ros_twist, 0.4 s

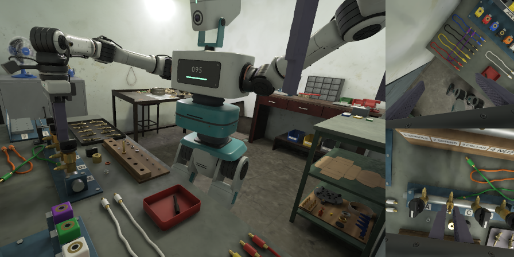R 590 -149 958, 0 0 -100, -21 -98 0, 17. L 464 464 1175, 0 0 -100, 59 -81 0, 128. Base. Camera 811 461 1195, -78 -54 -32, -59 81 8

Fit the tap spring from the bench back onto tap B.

right_twist: {linear: {x: -0.001, y: 0.001, z: 0.027}, angular: {x: 0.00, y: 0.00, z: 0.00}}
right_gripper: {position: 0.024}
left_twist: {linear: {x: 0.000, y: 0.000, z: 0.000}, angular: {x: 0.00, y: 0.00, z: 0.00}}
left_gripper: {position: 0.128}
cmd_vel: {linear: {x: 0.000, y: 0.000}, angular: {z: 0.000}}
